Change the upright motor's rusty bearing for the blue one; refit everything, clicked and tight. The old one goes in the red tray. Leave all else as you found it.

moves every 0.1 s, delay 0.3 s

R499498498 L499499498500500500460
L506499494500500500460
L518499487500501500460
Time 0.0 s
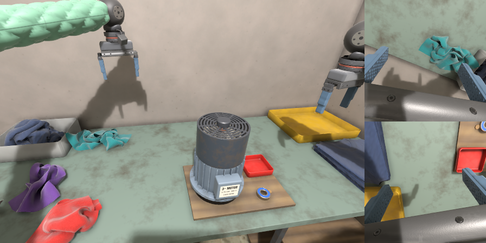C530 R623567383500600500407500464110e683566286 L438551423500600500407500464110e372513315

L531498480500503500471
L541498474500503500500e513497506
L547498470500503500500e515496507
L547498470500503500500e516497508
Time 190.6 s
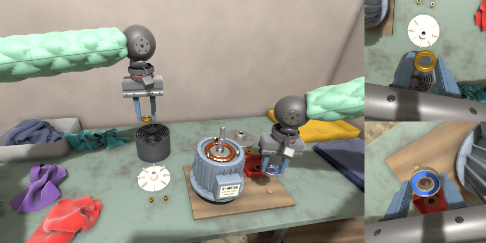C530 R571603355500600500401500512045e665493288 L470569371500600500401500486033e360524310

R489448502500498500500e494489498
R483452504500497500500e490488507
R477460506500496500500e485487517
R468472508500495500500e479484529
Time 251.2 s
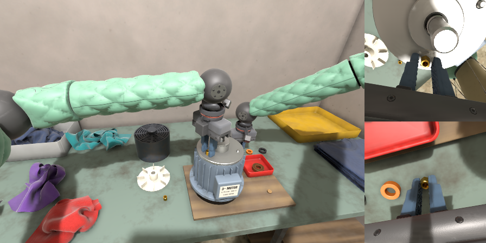C530 R565640414500600500401500487012e638509342 L518593358500600500559500420021e395546333

L500498499500443500500
L500499499500444500500e501494500
L499499498500444500500
L499498498500444500500
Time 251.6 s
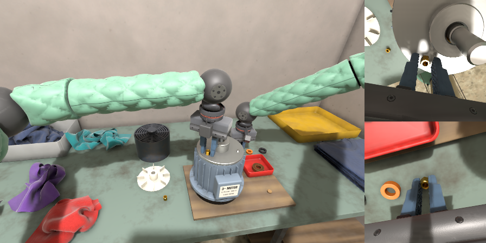C530 R565640414500600500401500487012e638509342 L518593358500600500592500460021e395544333

L499499498500444500500e502494500
L499498499501444500500
L500498499501443500500
L500498499500445500500e504493500
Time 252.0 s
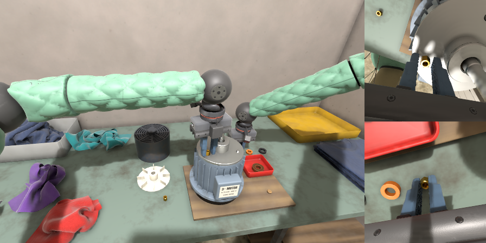C530 R565641414500600500401500487012e638509342 L518593358500600500587500549021e395539332

L499498499500445500500
L499498498500445500500e503490499
L500498498500443500500
L499498499500443500500e503489499
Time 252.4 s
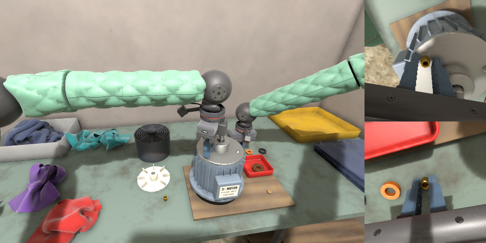C530 R565641414500600500401500487012e638509342 L518593358500600500523500597021e395534331

L499499499500445500500
L500498498500445500500
L500499498500444500500e505489499
L499499499501444500500
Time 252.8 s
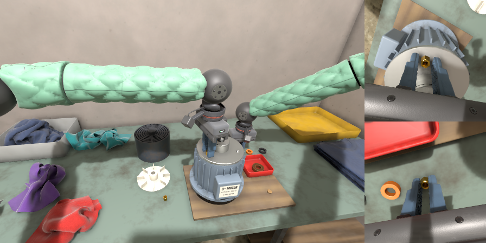C530 R565641414500600500401500487012e638509342 L518593358500600500444500583021e395528330

L499498499501444500500
L500498498500444499500e506487498
L500498498500445499500
L499498498500445500500
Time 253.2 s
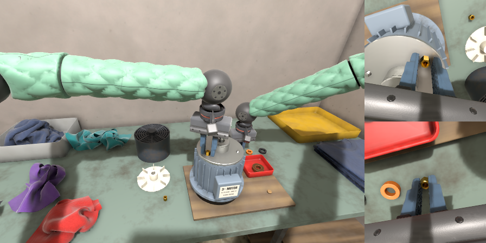C530 R565641414500600500401500487012e638509342 L518593358499600500401499515021e396522329

L499499499500444500500e508485497
L500498499500451500500
L500498498500460500500
L499498498500476500500
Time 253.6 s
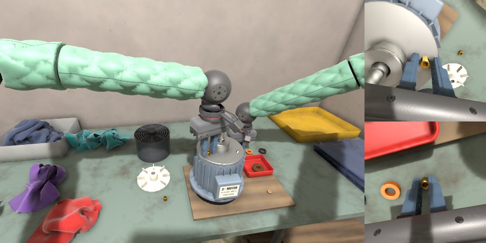C530 R565641414500600500401500487012e638509342 L518593358500600500422500438021e398513326

hold
L499499499
L500499499501500500479
hold
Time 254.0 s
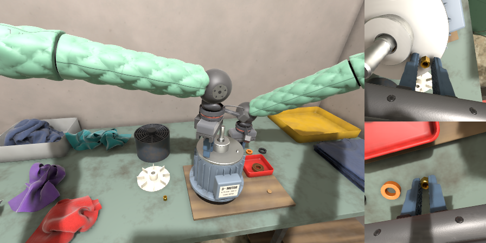C530 R564641414500600500401500487012e638509342 L518593358500600500460500408021e399509325

hold
hold
hold
hold
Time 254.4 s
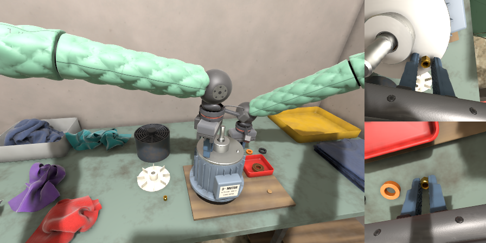C530 R565641414500600500401500487012e638509342 L518593358500600500460500408012e400509325

L499498498500523500500e501514506
L499498498500546500500
L499498499500555500500e497526509
L500498499499555500500
L500498498499555500500e499525508
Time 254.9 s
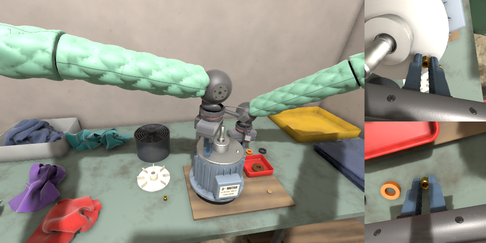C530 R565641414500600500401500487012e638509342 L518593358500600500440500420012e398513326

L500498499500556500500
L500498499500556500500e499522506
L500498499500556499500
L500498498500557499500e501522506
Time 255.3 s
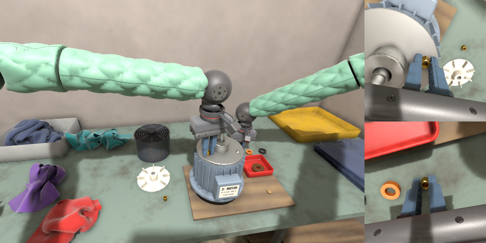C530 R565641414500600500401500487012e638509342 L518593358500600500402500478012e397519328

L499498498500557500500
L500498498500557500500e502518505
L500498498500556500500
L500498498500555500500e503519505
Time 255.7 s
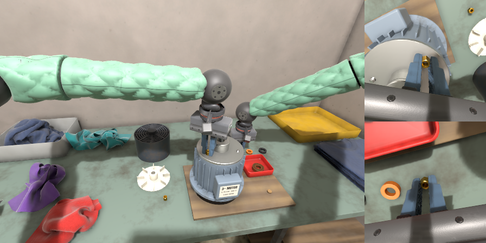C530 R565641414500600500401500487012e638509342 L518593358500600500424500565012e395528330

L500498498500556500500
L500498498500557500500e502516504
L500498498500556500500
L500498498500556500500e502514503
